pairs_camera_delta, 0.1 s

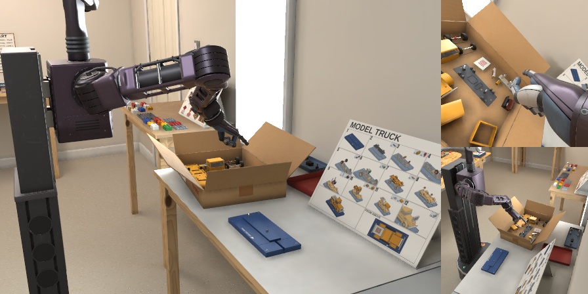R 18 16 1443, -5 96 26, 91 -6 41, 0, tips 34 70 72, 23 121 81, 5 34 54, -8 32 49, -18 32 46. Base. Camera 575, -1 -96 -28

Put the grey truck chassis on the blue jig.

position x=+3 y=-3 z=+16 rotation rx=+0.7 ry=-8.8 rz=-3.7 grip=+1 thumb thumb_x=+0 thumb_y=+0 thumb_z=+0 index index_x=+0 index_y=+0 index_z=+0 middle middle_x=+0 middle_y=+0 middle_z=+0 ring ring_x=+0 ring_y=+0 ring_z=+0 little little_x=+0 little_y=+0 little_z=+0 | base forward=+0 left=+0 turn_left=+0.0
